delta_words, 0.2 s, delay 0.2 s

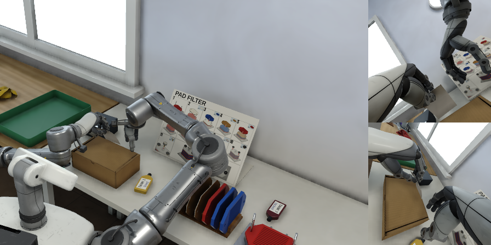R -139 973 1393, 0 100 0, -21 0 98, 50, tips 13 18 134, 25 84 135, 6 84 135, -11 84 131. L -248 953 1445, 39 71 59, -38 71 -59, 0, tips 18 -44 133, 25 -57 135, 6 -56 135, -12 -52 130. Base. Camera 1152, 4 53 85, 100 -8 0

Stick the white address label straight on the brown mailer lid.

R right 0t500500500i500500500m500501501r500500500 L down 30 away 3 cw 4 open 1t498500500i500501500m500503499r500500501 B500500500
